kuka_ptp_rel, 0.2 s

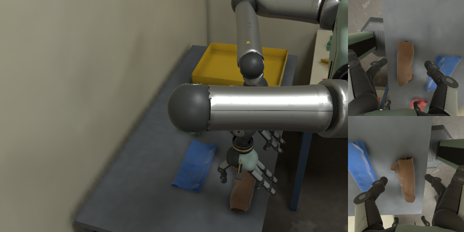R joints 91 17 -112 126 -72 -12 18, 332 -54 128, 0 0 -100, -100 0 0, 84, tips 0 -52 145, 23 103 129, 0 50 147, -23 101 130. L joints 100 27 -125 133 -61 -13 11, 332 130 127, 0 0 -100, 100 0 0, 84, tips 0 52 145, 23 -103 129, 0 -50 146, -23 -103 129. Torso joints 821. Base. Camera 210 908 998, 30 -73 -61, -94 -33 -7

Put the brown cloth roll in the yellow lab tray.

R: PTP_REL {A1 -1.18, A2 -0.29, A3 -0.86, A4 -1.24, A5 0.63, A6 -1.19, A7 -1.26}
R: GRIP(84.8)
L: PTP_REL {A1 -1.44, A2 -0.09, A3 -0.71, A4 -0.84, A5 0.53, A6 -1.42, A7 -0.62}
L: GRIP(85.0)
